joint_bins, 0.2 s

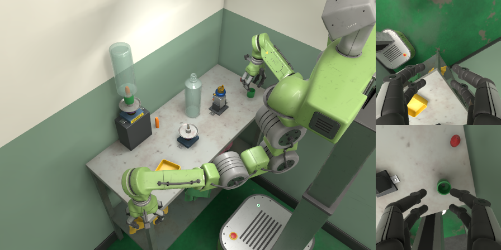R joints 16 -32 88 53 127 140 -141, 438 -295 89, -1 1 -100, -31 -95 -1, 45, tips 19 -30 147, 18 31 147, -18 30 146, -18 -31 146. L joints 60 -12 83 42 120 147 -64, 298 571 131, 0 0 -100, 56 83 0, 53, tips 18 35 146, 18 -34 146, -18 -34 146, -18 34 146. Torso joints 750. Base. Camera -117 832 1178, 43 -49 -76, -75 -67 1

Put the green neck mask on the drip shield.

134 135 121 124 132 122 126 91 128 128 128 128 128 128 128 128 128 128 128 128 128 128 128 128 128 128 128 109 128 128 128 128 128 128 128 128 128 128 128 128 128 128 128 128
